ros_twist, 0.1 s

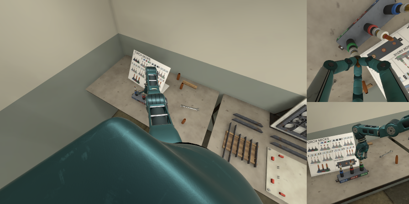R 394 452 155, 22 17 -96, 75 60 28, 6, tips 0 -12 152, 9 5 152, -9 5 152. Base. Camera 75 52 867, 34 40 -85, 76 -65 0

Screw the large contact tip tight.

twist: {linear: {x: -0.006, y: -0.002, z: 0.000}, angular: {x: -0.02, y: 0.01, z: -2.03}}
gripper: {position: 0.000}
thumb: {thumb_x: 0.000, thumb_y: 0.000, thumb_z: 0.000}
index: {index_x: 0.000, index_y: 0.000, index_z: 0.000}
middle: {middle_x: 0.000, middle_y: 0.000, middle_z: 0.000}
cmd_vel: {linear: {x: 0.000, y: 0.000}, angular: {z: 0.00}}
